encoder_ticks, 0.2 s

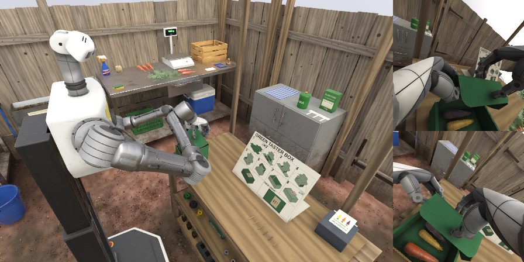R joints 53 10 -65 100 18 -96 75, 585 123 1072, -2 0 -100, 99 13 -2, 44, tips 13 19 135, 25 79 135, 6 80 135, -12 80 132. L joints 7 30 -8 108 73 -52 31, 597 192 1034, -3 -89 -46, -100 3 0, 1, tips 18 -47 130, 24 -64 134, 6 -65 133, -12 -65 132. Torso joints 917. Base. Camera 124 -809 1822, 35 74 -57, 90 -43 0
2650,2157,1309,3187,2247,958,2905,44,13,19,135,25,79,135,6,80,135,-12,80,132,2133,2386,1960,3274,2874,1462,2399,1,18,-47,130,24,-64,134,6,-65,133,-12,-65,132,917,0,0,2048

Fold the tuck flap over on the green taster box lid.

2649,2158,1308,3186,2245,961,2906,42,14,21,134,25,79,135,6,80,135,-12,80,132,2138,2389,1955,3269,2883,1454,2391,0,15,-54,127,24,-59,132,6,-62,132,-12,-63,131,916,0,0,2048
